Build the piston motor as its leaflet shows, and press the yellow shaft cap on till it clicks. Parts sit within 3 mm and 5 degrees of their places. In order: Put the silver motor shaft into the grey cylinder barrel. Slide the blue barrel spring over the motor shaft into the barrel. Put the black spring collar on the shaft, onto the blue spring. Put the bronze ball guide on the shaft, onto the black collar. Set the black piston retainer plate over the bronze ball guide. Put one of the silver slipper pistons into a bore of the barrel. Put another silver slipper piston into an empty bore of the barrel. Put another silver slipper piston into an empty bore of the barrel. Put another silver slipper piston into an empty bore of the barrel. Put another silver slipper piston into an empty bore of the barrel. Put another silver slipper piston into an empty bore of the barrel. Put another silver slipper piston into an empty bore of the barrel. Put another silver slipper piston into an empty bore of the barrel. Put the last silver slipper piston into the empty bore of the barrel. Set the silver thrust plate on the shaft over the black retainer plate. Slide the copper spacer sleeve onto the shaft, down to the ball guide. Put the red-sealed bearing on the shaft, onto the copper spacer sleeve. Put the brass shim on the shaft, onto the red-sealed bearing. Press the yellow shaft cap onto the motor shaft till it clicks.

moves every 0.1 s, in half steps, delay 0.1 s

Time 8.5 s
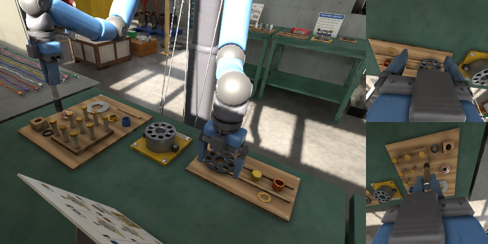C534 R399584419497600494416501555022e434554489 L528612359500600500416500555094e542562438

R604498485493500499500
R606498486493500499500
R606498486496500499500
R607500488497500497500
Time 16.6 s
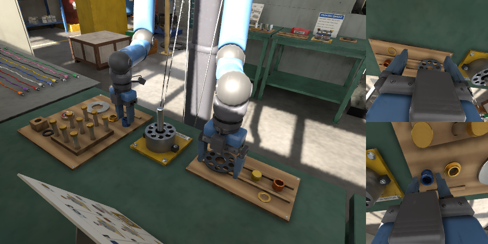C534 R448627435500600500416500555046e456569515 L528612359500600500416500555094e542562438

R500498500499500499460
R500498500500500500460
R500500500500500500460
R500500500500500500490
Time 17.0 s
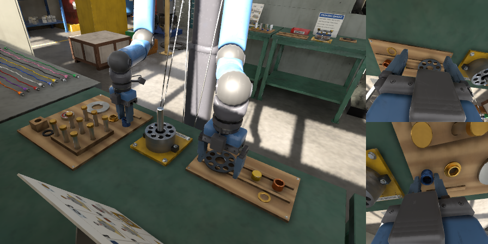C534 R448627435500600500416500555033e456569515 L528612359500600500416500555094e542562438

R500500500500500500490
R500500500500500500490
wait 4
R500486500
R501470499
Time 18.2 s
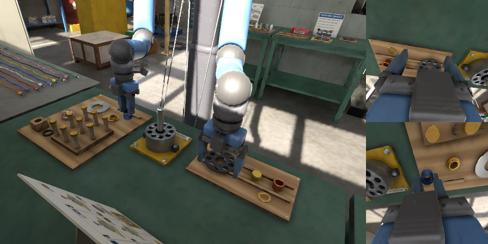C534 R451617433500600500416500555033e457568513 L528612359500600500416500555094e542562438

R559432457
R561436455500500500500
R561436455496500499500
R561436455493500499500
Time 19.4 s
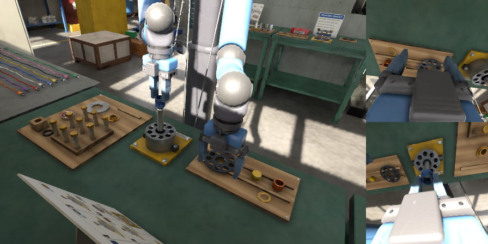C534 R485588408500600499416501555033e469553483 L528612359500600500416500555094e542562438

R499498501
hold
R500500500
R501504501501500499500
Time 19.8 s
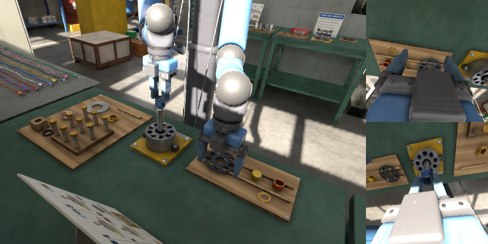C534 R485588408500600500416500555033e470553483 L528612359500600500416500555094e542562438

R501510501
R500516500
R499522501
R499536501
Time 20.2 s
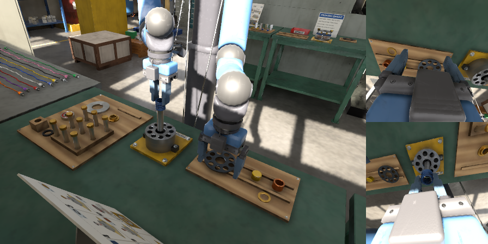C534 R485591408501600500416500555033e470553483 L528612359500600500416500555094e542562438

R500552500
R500570500
R501580501
R501576501
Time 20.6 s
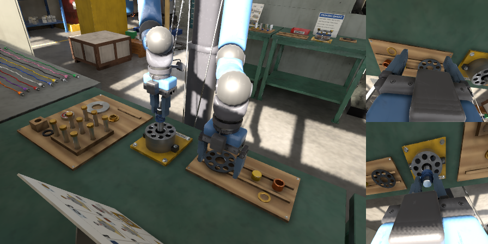C534 R485601408501600500416500555033e469554485 L528612359500600500416500555094e542562438

R500562500
R500542500
R500524500
R500510500
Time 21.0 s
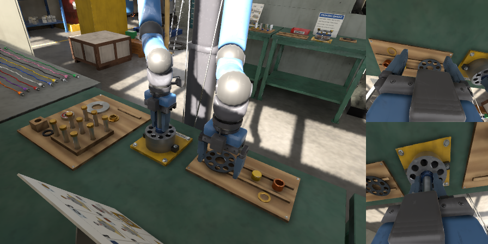C534 R485616408501600500416500555033e469555486 L528612359500600500416500555094e542562438

hold
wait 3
R501500501500500500510
hold
hold
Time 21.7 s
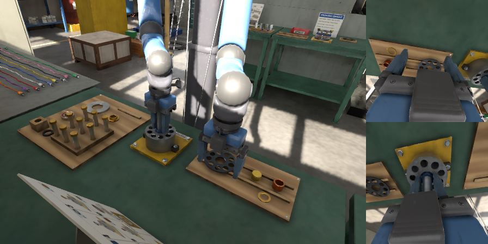C534 R485617408501600500416500555033e469555486 L528612359500600500416500555094e542562438

hold
hold
hold
R499484501
R500468503
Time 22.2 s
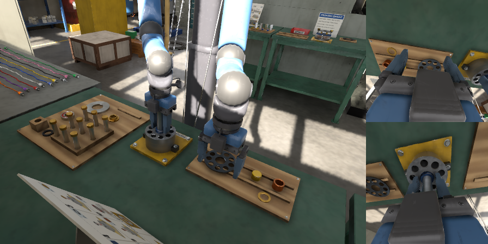C534 R485617408501600500416500555043e469555486 L528612359500600500416500555094e542562438

R506470508500496500500
R511482521500492500500
R511494541500488500500
R503500555500482500500
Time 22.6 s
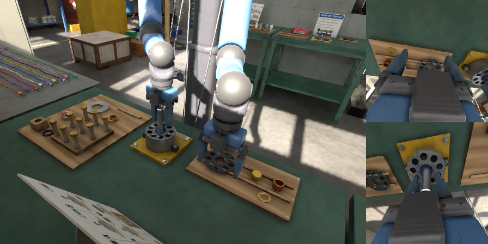C534 R486611410501600500415501552043e469556488 L528612359500600500416500555094e542562438

R469502556501476501500
R432498546500470500508
R409496530500468500500
R399496515501468501500
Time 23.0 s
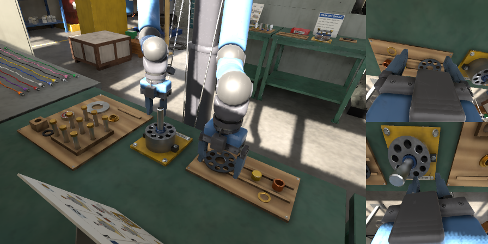C534 R477611422501600500406501533043e466563499 L528612359500600500416500555094e542562438

R394496505501468501500
R395496501500466500500
R397496496500466500500
R395496495501466501500
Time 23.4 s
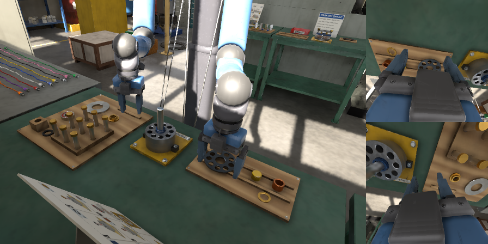C534 R454610424501600500400501509051e458565502 L528612359500600500416500555094e542562438

R395496492501468501500
R395498489499468501500
R395498489499466501500
R395498489500466500500
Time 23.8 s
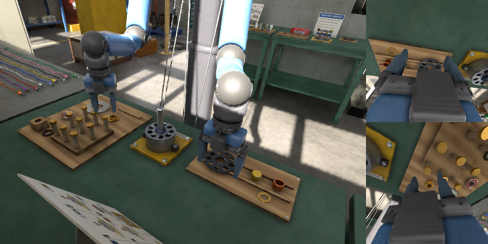C534 R431610422501600500401501484051e450563499 L528612359500600500416500555094e542562438

R396500488500466500500
R398500487499468501500
R398498487499468501500
R399500485499468501500
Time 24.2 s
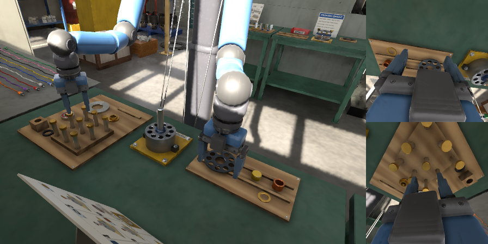C534 R411610420501600500407501462051e441558494 L528612359500600500416500555094e542562438

R407504485500468503500
R416510487500470503500
R426526488499474501500
R435540491500480500500
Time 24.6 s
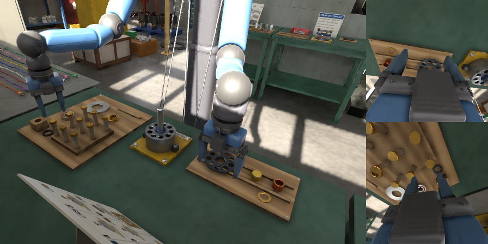C534 R388612417500600500420500440051e430550487 L528612359500600500416500555094e542562438

R454540493500488500500
R477532495499494501500
R493518499
R500506500
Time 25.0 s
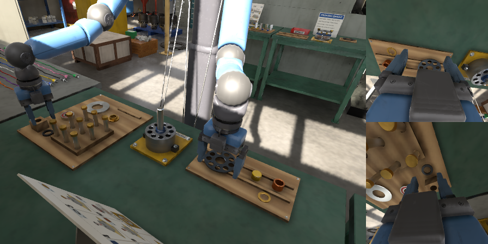C534 R380620416501600501426501433051e422542481 L528612359500600500416500555094e542562438

hold
hold
hold
hold
hold
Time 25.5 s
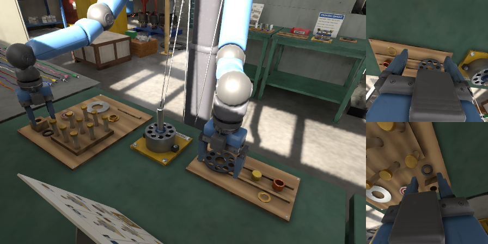C534 R380620416500600500426500433051e422542481 L528612359500600500416500555094e542562438

R500498497
hold
hold
hold
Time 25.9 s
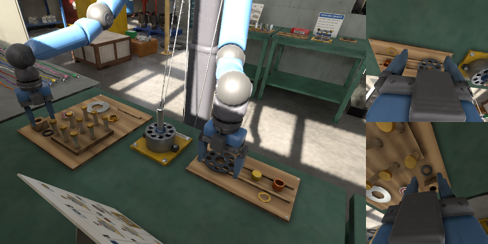C534 R380620415500600500426500433051e422541480 L528612359500600500416500555094e542562438

R501502501 L500500500
R500510500e500510500 L500510500e500510500
R500526500e500526500 L500526500e500526500
R500536500e500540500 L500538500e500538500
R500538500e500542500 L500536500e500540500
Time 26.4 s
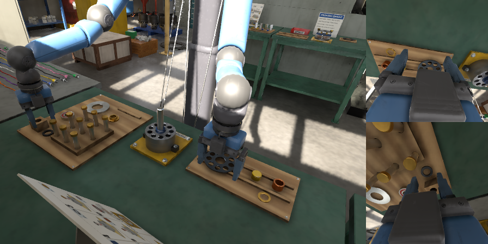C534 R380623415500600500426500433051e422544480 L528615359500600500416500555094e542564438

R500528500e500530500 L500526500e500530500
Re500514500
hold
hold
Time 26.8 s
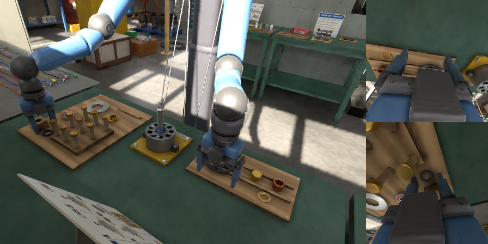C534 R380629415500600500426500433051e422550480 L528621359500600500416500555094e542571438

hold
hold
R500508500
R499518501
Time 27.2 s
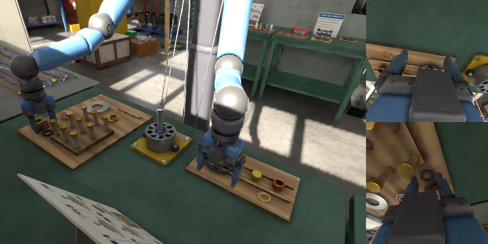C534 R380629416500600500426500433051e422550480 L528621359500600500416500555094e542571438

R499520501
R501516501
R501510501
hold
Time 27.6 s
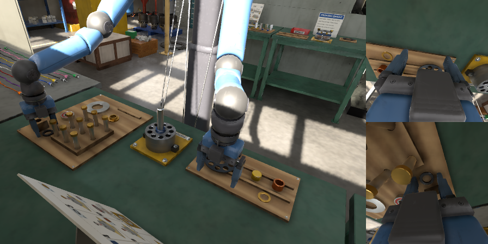C534 R380632416500600500426500433051e421548479 L528621359500600500416500555094e542571438

hold
R500498500500500500460
R500500500500500500460
R500500500500500500460
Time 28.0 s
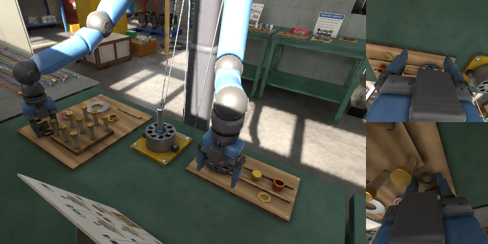C534 R380633416500600500426500433051e421548479 L528621359500600500416500555094e542571438

R500500500500500500460
R500498500500500500490
R500498500500500500490
R501500501500500500490
hold
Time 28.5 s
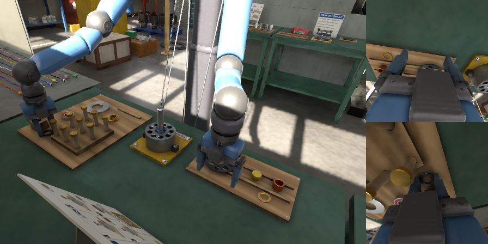C534 R380633416500600500426500433037e421548479 L528621359500600500416500555094e542571438

hold
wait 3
R500494500e500496500 L500496500
R500480500e500484500 L500482500e500482500
R500466500e500468503 L501466501e500468500
